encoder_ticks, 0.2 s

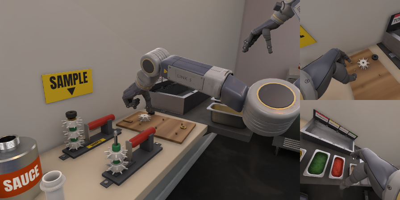R joints -62 89 51 102 -74 -99 -32, 485 -94 1098, 0 0 -100, 100 0 0, 96, tips 15 -12 123, 21 106 124, 4 106 125, -13 107 122, -28 104 102. L joints 61 66 -58 56 68 -62 10, 620 477 888, 13 -35 -93, -93 -36 1, 29, tips 15 -17 124, 15 -77 125, 6 -44 75, -10 -40 66, -22 -39 59. Torso joints 521. Base. Camera 60 867 1133, 75 -58 -30, -61 -79 2
1341,3056,2625,3207,1208,927,1685,96,15,-12,123,21,106,124,4,106,125,-13,107,122,-28,104,102,2748,2802,1392,2689,2822,1346,2162,29,15,-17,124,15,-77,125,6,-44,75,-10,-40,66,-22,-39,59,521,0,0,2048

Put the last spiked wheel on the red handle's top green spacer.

1341,3056,2625,3208,1208,926,1685,96,15,-12,123,21,106,124,4,106,125,-13,107,122,-28,104,102,2684,2796,1394,2647,2816,1377,2148,29,15,-17,124,15,-77,125,6,-44,74,-10,-40,66,-21,-39,59,521,0,0,2048
